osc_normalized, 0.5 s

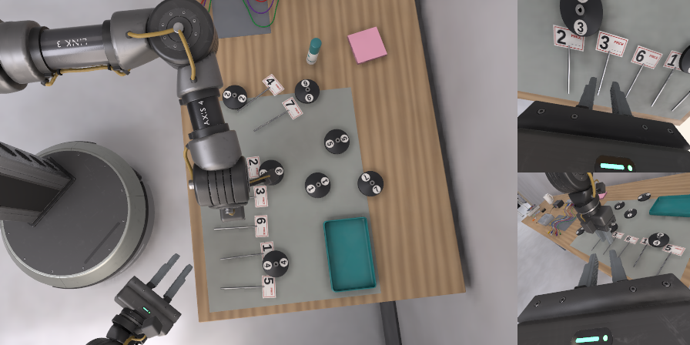R 531 228 161, -6 90 -43, 98 -2 -19, 22. L 517 399 44, 0 0 -100, 71 -70 0, 26. Camera 623 359 1037, -10 12 -99, 78 63 0

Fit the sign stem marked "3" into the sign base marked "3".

[0.095, 0.172, -0.132, 0.188, 0.243, -0.372, 0.61, 0.000, 0.000, 0.000, 0.000, 0.000, 0.000, 0.52]
